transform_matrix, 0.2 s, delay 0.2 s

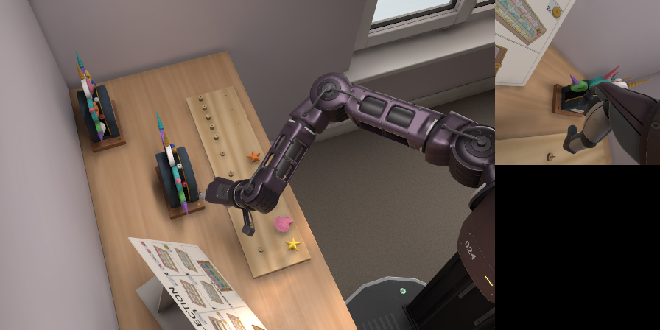R 514 -400 126, -10 -33 -94, 85 -53 10, 25, tips 13 14 90, 13 65 92, 5 37 62, -8 34 56, -18 33 50. Base. Camera 634 183 1215, -17 -51 -84, -95 31 0
matrix: 0.525 0.845 -0.099 0.514 0.783 -0.525 -0.333 -0.400 -0.333 0.098 -0.938 0.126; gripper: 0.025; thumb: 0.013 0.014 0.090; index: 0.013 0.065 0.092; middle: 0.005 0.037 0.062; ring: -0.008 0.034 0.056; little: -0.018 0.033 0.050
base: 0.000 0.000 0.000

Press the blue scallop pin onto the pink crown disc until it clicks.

matrix: 0.525 0.845 -0.098 0.514 0.783 -0.525 -0.333 -0.401 -0.333 0.098 -0.938 0.126; middle: 0.005 0.037 0.063; ring: -0.008 0.034 0.055
base: -0.001 0.006 -0.165
